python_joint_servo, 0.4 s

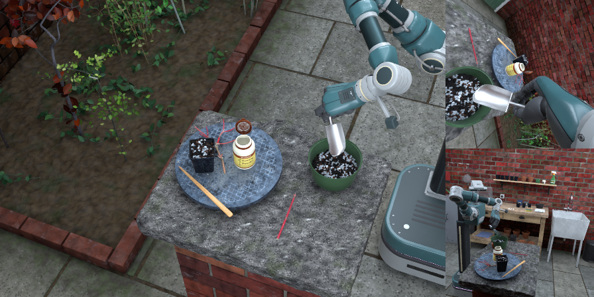R joints -6 131 18 123 -92 100 -95, 378 -381 176, -30 -32 -90, 60 -80 9, 5, tips 15 36 124, 23 55 126, 6 56 125, -10 43 56, -22 42 51. Torso joints 541. Camera 1463 -123 1416, -55 -30 -78, -40 91 -7
arm.servo_j([-0.111, 2.295, 0.322, 2.152, -1.607, 1.751, -1.667])
arm.gripper.move(0.005)
arm.move_thumb(0.015, 0.036, 0.124)
arm.move_index(0.023, 0.055, 0.126)
arm.move_middle(0.006, 0.056, 0.125)
arm.move_ring(-0.010, 0.043, 0.056)
arm.move_little(-0.022, 0.042, 0.051)
torso.move(0.541)

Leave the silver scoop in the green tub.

arm.servo_j([-0.116, 2.288, 0.316, 2.162, -1.617, 1.744, -1.648])
arm.gripper.move(0.000)
arm.move_thumb(0.017, 0.052, 0.118)
arm.move_index(0.021, 0.045, 0.122)
arm.move_middle(0.006, 0.049, 0.122)
arm.move_ring(-0.010, 0.043, 0.055)
arm.move_little(-0.021, 0.041, 0.052)
